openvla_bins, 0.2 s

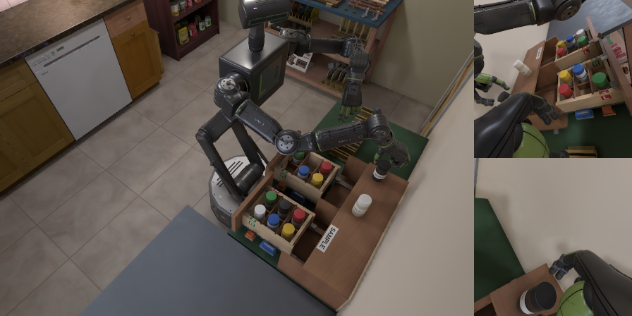R 561 16 1168, 1 61 80, 99 10 -9, 64, tips 15 7 125, 24 87 126, 7 86 125, -9 40 66, -21 39 59. L 448 -189 1338, 0 62 79, 22 -77 60, 49, tips 15 -15 124, 24 -79 125, 6 -79 125, -10 -40 66, -22 -39 59. Base. Camera 1213, -1 -61 -79

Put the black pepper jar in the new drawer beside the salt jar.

128 134 135 127 129 128 150 128 129 128 128 127 128 128 126 128 128 128 128 128 128 128 128 128 128 128 128 128 129 128 128 128 128 128 128 128 128 128 128 128 128 128 128 128 128 128 128
